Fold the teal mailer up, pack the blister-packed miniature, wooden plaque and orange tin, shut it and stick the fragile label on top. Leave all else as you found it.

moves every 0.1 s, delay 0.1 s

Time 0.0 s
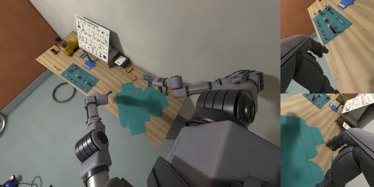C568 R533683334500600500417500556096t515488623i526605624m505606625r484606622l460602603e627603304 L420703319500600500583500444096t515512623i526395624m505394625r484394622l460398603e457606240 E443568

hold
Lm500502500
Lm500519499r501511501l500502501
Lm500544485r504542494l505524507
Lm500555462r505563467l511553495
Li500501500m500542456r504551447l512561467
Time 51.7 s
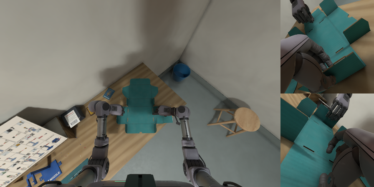C569 R536711282465594506407465513028t515517609i524576609m505544574r489540566l473537560e569653203 L458700280496600500400496499023t515474624i522437625m505436625r488436622l468435609e445654204 E500569

L483497499500500485500t500503500i500497500m500497500r500497500l499497500
L482497499500500483500
L481498499500500482500i500497500m500497500r500497500l500498500
Rt501499499 L480500499500500482500t500498500i500497500l500498500
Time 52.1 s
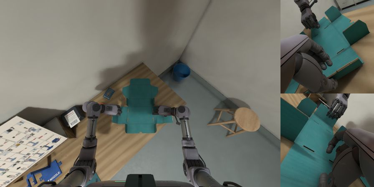C569 R536711282465594506407465513028t515517609i524576609m505544574r489540566l473537560e569653203 L452699280517599500401517499030t515478625i522433625m505433625r487433622l467432609e423651203 E500569

L478499499500500483500t500499500i500496500m500496500r500497500l499497500
L477495499500500486500
L477488499500500490500t500502500i500497500m500497500r500497500l499497500
L478479499501500495500
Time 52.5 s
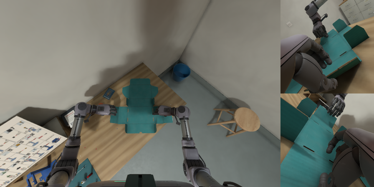C569 R536711282465594506407465513028t515517608i524576609m505544574r489540566l473537560e569653203 L444697280538592500408538499033t515477625i523429625m505429625r487430622l467429609e406644205 E500569

Rt502499501 L483479499
L491489499
hold
hold
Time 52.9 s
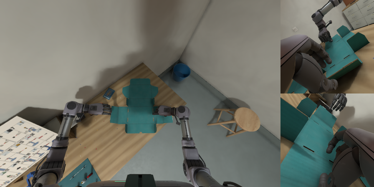C569 R536711282465594506407465513028t516517608i524576609m505544574r489540566l473537560e569653203 L438690280541591501409541499036t515479625i523428625m505428625r487428622l467427609e399641204 E500569

hold
L522497502
R500503497 L544495505501500500500
R503492498500499503500 L556501504
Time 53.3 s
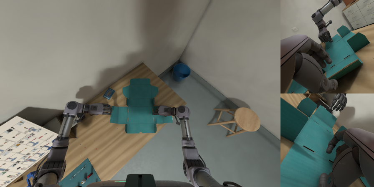C569 R536711282465594506407465513028t516517608i524576609m505544574r489540566l473537560e569653203 L444689281541591501409541499036t515479625i523428625m505428625r487428622l467427609e406645204 E500569

R507480499500498502500 L554510500501500499500
R520476500500495500500t499499500 L553517498500500498500
R534481500499492497500t498500500 L551520498499500497500
R542485499499491496500 L552519498499500496500
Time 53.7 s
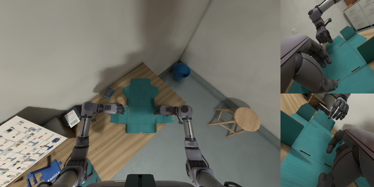C569 R542704282465594504407465508029t517516609i524576609m505544574r489540566l473537560e578651204 L467694281542591501409542500036t515479625i523428625m505428625r487428622l467427609e431653204 E500569

R542488499500492496500 L548517498499500496500
R541493499500495496500 L534519498
R539498500500498496500 L519522500500500499500
R523500500 L506521500
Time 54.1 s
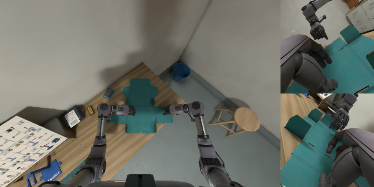C569 R562699281472596500404472499028t515516609i524576609m505544574r489540566l473537560e593646206 L485703280547588500412547499036t515479625i523428625m505428625r487428622l467427609e446654206 E500569

R507501500 L500517500
L498511500
hold
R501500499
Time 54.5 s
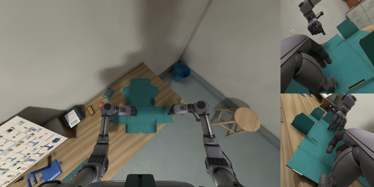C569 R564700282472596500404472499028t515516609i524576609m505544574r489540566l473537560e594645207 L485707281547588500412547499031t516474624i523428625m505428625r487428622l467427609e446654207 E500569

Lt498506501
Lt498507501
Lt498508501
Lt498509501
R502500499 Lt498510501
Lt498510501
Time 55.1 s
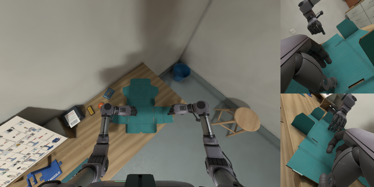C569 R564700281472596500404472499028t515516609i524576609m505544574r489540566l473537560e595645206 L485707281546589500411546499032t516475624i523428625m505428625r487428622l467427609e446654207 E500569

Lt497511501
Lt497511501
Lt497512502
R500508500 Lt497513502
R500523499
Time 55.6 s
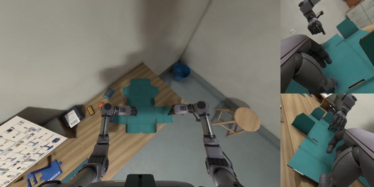C569 R565700281472596500404472499028t515516609i524576609m505544574r489540566l473537560e594645206 L486707281546589500411546499033t516476624i523428625m505428626r487428622l467427609e446654207 E500569

R499531499 Lt497513501
R497528500 Lt496514501
R495519500500500500500 Lt496515501
R492508499500500502500 Lt496515501
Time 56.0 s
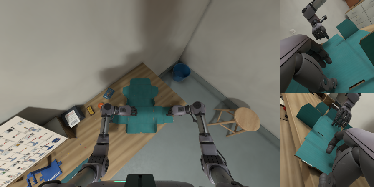C569 R564712281472596500404472499028t515516609i524576609m505544574r489540566l473537560e588648210 L486707281546589500411546499033t516476624i523428625m505428626r487428622l467427609e447654207 E500569

R491499500500500504500 Lt496516501
R491496500500500507500 Lt496516501
R493493500500500510500t500501500
R495491500500500511500 Lt496517501
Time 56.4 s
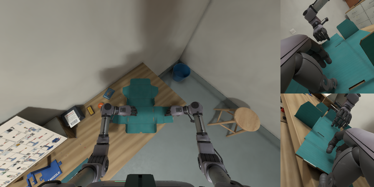C569 R560711281465593500407465499029t515516609i524576609m505544574r489540566l473537560e588648210 L486707280546589500411546499034t516476624i523428625m505428626r487428622l467427609e447654207 E500569

R495489500500500513500
R495487499500500515500 Lt496518501
R496485500499500516500
R496484500499500517500
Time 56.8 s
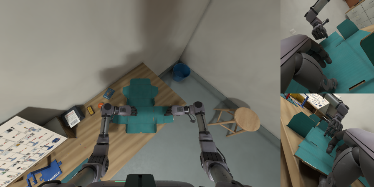C569 R557706281447585500415447499028t515516609i524576609m505544574r489540566l473537560e591646213 L486707280547589500412547499034t516477624i523428625m505428626r487428622l467427609e447654207 E500569

R495483500500500517500 Lt495519500
R495483499500500517500
R496487500500500513500
Rt501501500
